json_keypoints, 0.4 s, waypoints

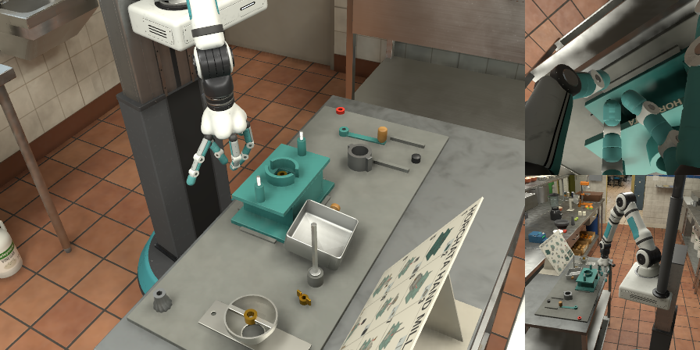R 434 -216 110, 3 1 -100, 97 24 3, 18, tips 0 -18 148, 103 -33 138, 10 14 147, -10 13 147, -106 -35 135. Base. Camera 1235 -863 883, -57 53 -63, 72 69 -8
{"arm": {"points": [430.2, -217.3, 230.4, 415.0, -221.1, 109.9, 452.3, -211.7, 111.0], "thumb": [0.0, -17.7, 147.6], "index": [102.7, -33.2, 137.9], "middle": [10.0, 14.0, 146.8], "ring": [-10.2, 13.3, 147.0], "little": [-106.2, -34.8, 134.7]}, "base": [0.0, 0.0, 0.000]}

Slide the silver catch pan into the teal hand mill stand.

{"arm": {"points": [495.2, -204.8, 289.2, 458.3, -196.0, 168.7, 536.3, -210.9, 169.8], "thumb": [0.0, -37.7, 146.6], "index": [112.9, -36.3, 128.9], "middle": [22.0, 31.0, 146.8], "ring": [-22.2, 30.3, 147.0], "little": [-113.2, -36.8, 128.7]}, "base": [-0.8, 0.0, 0.000]}
